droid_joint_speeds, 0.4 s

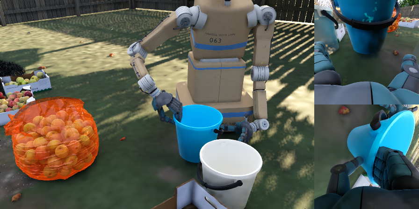R joints 7 54 104 88 -63 -74, 463 -319 253, 17 60 -78, 21 75 62, 9, tips 0 -23 179, 43 12 183, 14 12 183, -14 12 183, -43 12 183. L joints 28 4 35 112 -73 -58, 433 -14 98, 34 -94 -7, -94 -34 -2, 156, tips 0 123 161, 43 -122 166, 14 -122 166, -14 -122 166, -43 -122 166. Torso joints 25. Camera 1756 -476 984, -90 3 -44, 5 100 -2

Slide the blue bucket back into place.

[-0.52, 0.18, 0.32, -0.11, 0.79, 0.62, 1.00, 0.000, 0.000, 0.000, 0.000, 0.000, 0.000, 0.000, 0.000, 0.000, 0.000, 0.000, 0.000, 0.000, 0.000, 0.000, 0.00, 0.00, 0.00, 0.00, 0.00, 0.00, 0.00, 0.000, 0.000, 0.000, 0.000, 0.000, 0.000, 0.000, 0.000, 0.000, 0.000, 0.000, 0.000, 0.000, 0.000, 0.000, 0.000]
